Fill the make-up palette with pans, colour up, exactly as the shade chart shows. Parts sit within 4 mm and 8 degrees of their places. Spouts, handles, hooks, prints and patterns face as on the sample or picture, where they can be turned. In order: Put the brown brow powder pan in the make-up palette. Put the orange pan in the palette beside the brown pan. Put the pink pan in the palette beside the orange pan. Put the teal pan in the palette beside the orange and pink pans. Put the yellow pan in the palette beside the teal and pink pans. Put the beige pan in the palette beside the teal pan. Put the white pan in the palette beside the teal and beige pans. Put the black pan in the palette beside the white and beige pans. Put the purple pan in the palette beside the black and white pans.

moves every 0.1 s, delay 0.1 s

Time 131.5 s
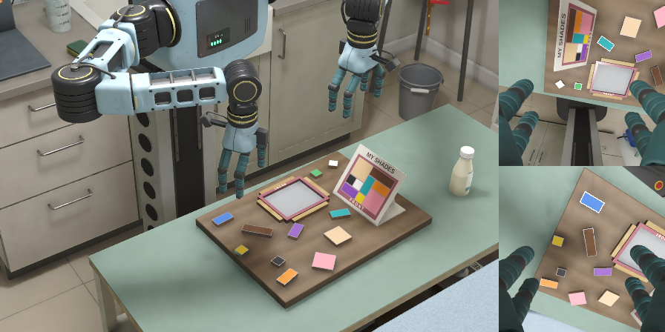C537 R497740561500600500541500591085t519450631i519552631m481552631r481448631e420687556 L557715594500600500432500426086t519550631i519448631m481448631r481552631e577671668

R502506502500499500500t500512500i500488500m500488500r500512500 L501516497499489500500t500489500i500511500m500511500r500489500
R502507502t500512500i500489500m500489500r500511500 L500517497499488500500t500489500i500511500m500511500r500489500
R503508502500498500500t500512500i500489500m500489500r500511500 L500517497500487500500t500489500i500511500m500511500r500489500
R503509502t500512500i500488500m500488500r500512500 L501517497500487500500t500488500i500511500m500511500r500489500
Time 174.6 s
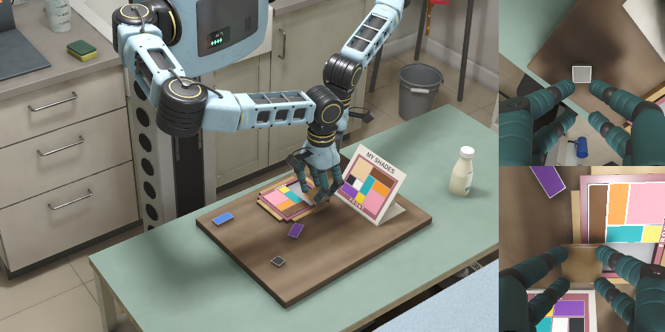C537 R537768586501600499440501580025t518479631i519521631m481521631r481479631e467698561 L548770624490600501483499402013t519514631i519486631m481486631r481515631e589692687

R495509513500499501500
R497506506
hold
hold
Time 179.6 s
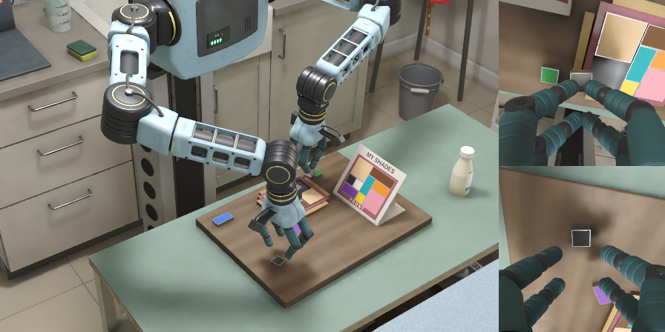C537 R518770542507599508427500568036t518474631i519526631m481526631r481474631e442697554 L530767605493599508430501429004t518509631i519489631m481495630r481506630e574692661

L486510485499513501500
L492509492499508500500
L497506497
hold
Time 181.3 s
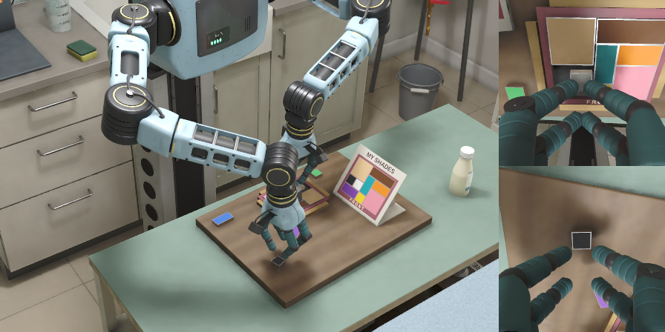C537 R518771542507599508426500568021t518481631i519518631m481518631r481481631e442698555 L526771600494599508420500440004t518509631i519489631m481495630r481506630e570695656

R499511501t500506499i500492498m500493498r500507499 L500507501
R499509501t500507498i500490497m500491497r500509497 L500505500
R500506502t501500500i500499500m500499500r500500501 L500503498
R500503502t500502499i500497499m500497499r500503499
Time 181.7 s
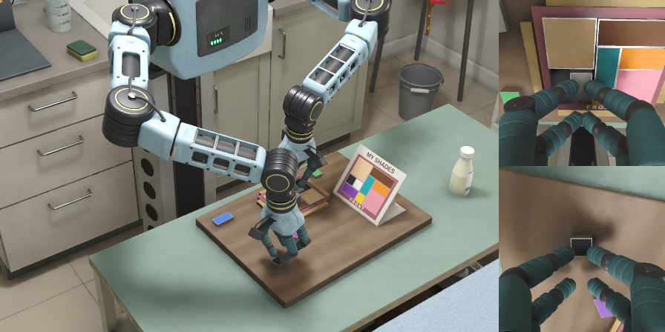C537 R518775542507599507426500567005t518488629i519509629m481510629r481489629e442699555 L526774599494599508420500440004t518509631i519489631m481495630r481506630e569697656

Rt500498501i500505502m500504502r500496502
R500501501t500499501i500506502m500504502
Ri500507503
Rt500499501i500507503m500502501r500499501
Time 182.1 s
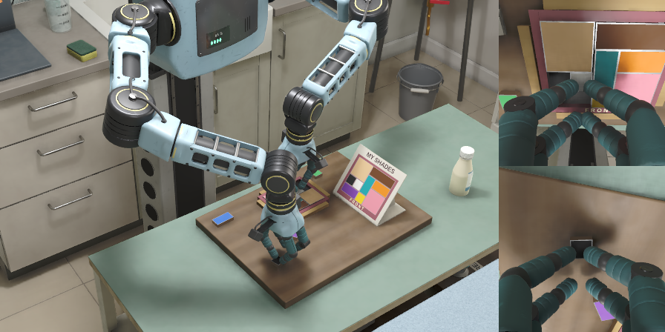C537 R518775542507599507426500567008t519486630i519510629m481513630r481486630e443699555 L526774599494599508420500440004t518509631i519489631m481495630r481506630e569697656

Ri500508503
Rt500499500i500499502m500495500r500504500 Lm500510495r500490495
Ri500499500r500505500 Lt500498498i500507497m500502498r500498498
R500499501500501500500m500495500r500505500 Lt500511499i500492499m500487500r500513500
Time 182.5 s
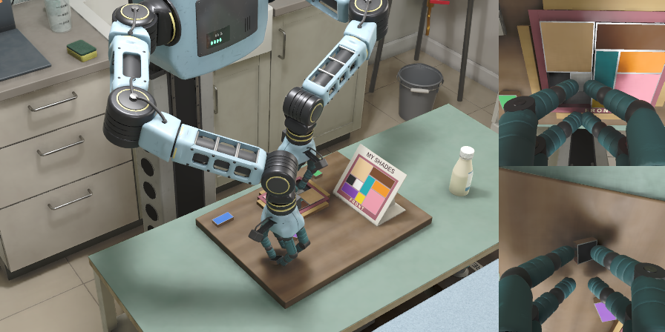C537 R518776542507599507426500567014t519485631i519515632m481512631r481487631e443699555 L526774599494599508420500440004t518509631i519489631m481494630r481506630e569697656

Rm500495500r500505500 L500497501t500516500i500482500m500477501r500523501
Rm500495500r500505500 L500495501t500521500i500479500m500477501r500522501
Rm500495500r500505500 L501490502t500513500i500485500
Rt500503499i500495498m500497498r500503498 L503486504i500493500r500507500
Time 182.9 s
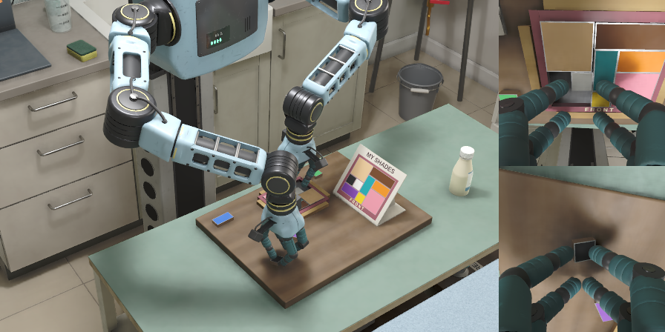C537 R518776542507599507427500568014t519485631i519515631m481507631r481493631e443699555 L526773599494599508420500440037t518527631i519474631m481474631r481526631e569696656

Rt500506498i500489496m500492496r500508496 L507481507
Rt500509497i500485494m500488493r500513493 L512477510499500500500
Rr500512494 L518475515499500499500
L523474519498500499500
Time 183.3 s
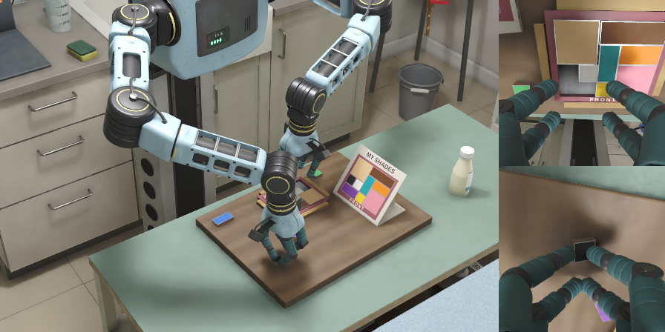C537 R518776542507599507427500568009t519487630i519512631m481505630r481494630e443699555 L529767601494600507420500440045t518531631i519470631m481470631r481530631e574692660

L528475523498500498500
R500499502 L531475525
R500496502 L533477527499500498500
R501492504 L534478528499500499500
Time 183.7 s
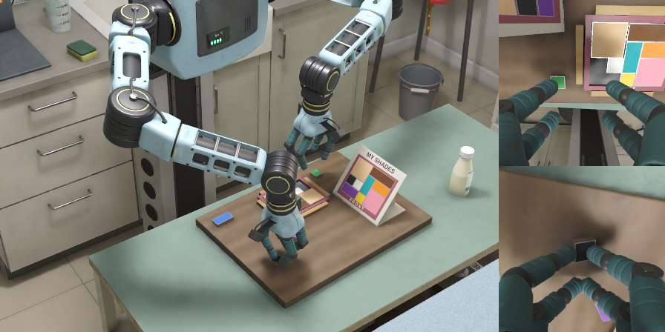C537 R518776542507599507427500568009t519487630i519512631m481505630r481494630e443699555 L538758608496600505420500440045t518531631i519469631m481469631r481530631e581687670

R502485510 L535479529498500498500
R505481518 L535480529
R508480531500502500500 L534480528498500498500
R512483542500504500500 L531481526
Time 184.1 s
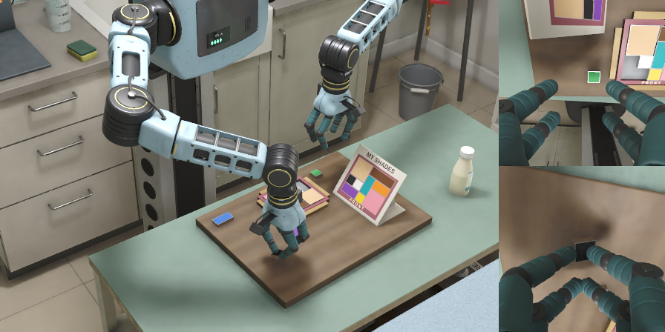C537 R519771546507599507427500568009t519487630i519512631m481505630r481494630e442697554 L550751617498600502420499440045t518531631i519469631m481469631r481530631e588683684

R515486553500505500500 L528483523499500499500
R516490559500505501500 L524485520499500499500
R517493562500505501500 L519487516
R518496563500505500500e527498504 L515489513
